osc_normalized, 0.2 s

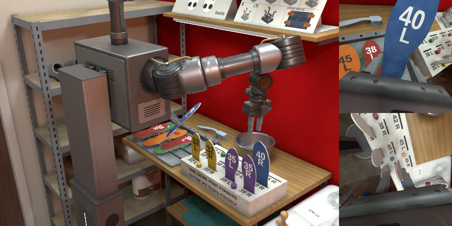R 478 -293 1051, -4 4 -100, 98 -18 -5, 32. L 507 218 908, 48 -51 -71, -60 -78 15, 68. Base. Camera -682 -1155 1722, 59 71 -39, 76 -65 -4

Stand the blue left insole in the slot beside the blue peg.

[0.047, 0.283, 0.047, 0.040, 0.065, -0.156, 0.41, -0.014, -0.117, 0.085, -0.098, -0.154, -0.128, -0.09, 0.000, 0.000, 0.000]
